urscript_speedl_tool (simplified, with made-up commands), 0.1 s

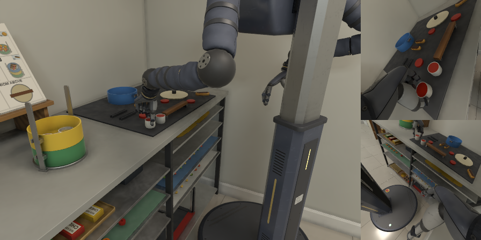R 458 374 1129, 15 92 -36, -97 21 12, 96, tips 15 -12 123, 21 106 124, 4 106 125, -13 107 122, -28 104 102. L -123 406 971, 0 100 0, 40 0 -92, 24, tips 15 -19 124, 15 -72 126, 6 -44 71, -10 -40 63, -21 -39 56. Base. Camera 1253, 0 39 92, 100 0 0

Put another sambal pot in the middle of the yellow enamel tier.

right: speedl(in_tool([0.000, 0.000, 0.000, 0.00, 0.00, 0.00]), a=5)
right: rq_move(0)
right: set_thumb([0.000, 0.000, 0.000])
right: set_index([0.000, 0.000, 0.000])
right: set_middle([0.000, 0.000, 0.000])
right: set_ring([0.000, 0.000, 0.000])
right: set_little([0.000, 0.000, 0.000])
left: speedl(in_tool([-0.002, 0.001, -0.090, 0.00, 0.00, 0.00]), a=5)
left: rq_move(232)
left: set_thumb([0.009, 0.000, 0.000])
left: set_index([0.000, 0.000, 0.000])
left: set_middle([0.000, 0.000, 0.000])
left: set_ring([0.000, 0.000, 0.000])
left: set_little([0.000, 0.000, 0.000])
set_base([0.000, 0.000, 0.00])
